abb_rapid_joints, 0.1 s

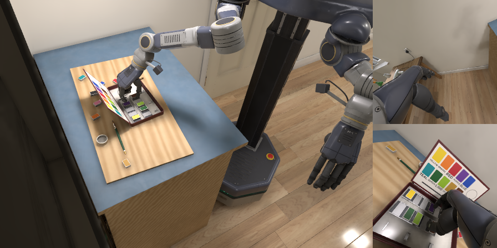R joints -17 102 113 104 -62 -50 -74, 468 -407 51, -6 3 -100, 88 -46 -7, 23, tips 15 21 125, 15 74 126, 7 44 74, -10 40 66, -21 39 59. L joints 51 80 -50 95 60 -98 28, 537 281 247, 0 0 -100, -100 0 0, 96, tips 15 12 123, 21 -106 124, 4 -106 125, -13 -107 122, -28 -104 102. Torso joints 525. Base. Camera 1093 145 877, -58 -28 -76, -51 86 8
T_ROB_R: MoveAbsJ [-17.5,102.1,113.2,103.6,-61.7,-50.0,-74.0], vmax, fine, tool0;
T_ROB_R: g_MoveTo 22.8;
T_ROB_R: Set_thumb [15.0,21.0,124.7];
T_ROB_R: Set_index [15.1,73.8,125.5];
T_ROB_R: Set_middle [6.7,43.8,73.9];
T_ROB_R: Set_ring [-9.9,40.3,65.9];
T_ROB_R: Set_little [-21.0,38.6,59.1];
T_ROB_L: MoveAbsJ [51.5,80.0,-50.2,95.2,59.9,-98.3,27.8], vmax, fine, tool0;
T_ROB_L: g_MoveTo 96.0;
T_ROB_L: Set_thumb [15.1,12.0,123.1];
T_ROB_L: Set_index [21.1,-105.7,124.2];
T_ROB_L: Set_middle [4.0,-106.2,125.3];
T_ROB_L: Set_ring [-12.5,-106.9,121.5];
T_ROB_L: Set_little [-28.1,-104.4,102.2];
Set_torso [524.5];
Set_base [0.0,0.0,0.0];

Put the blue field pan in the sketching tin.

T_ROB_R: MoveAbsJ [-17.5,102.3,113.0,103.7,-62.1,-50.2,-73.9], vmax, fine, tool0;
T_ROB_R: g_MoveTo 25.6;
T_ROB_R: Set_thumb [15.0,17.0,124.7];
T_ROB_R: Set_index [15.1,76.8,125.5];
T_ROB_R: Set_middle [6.6,43.9,73.5];
T_ROB_R: Set_ring [-10.0,40.0,65.5];
T_ROB_R: Set_little [-20.6,38.6,59.1];
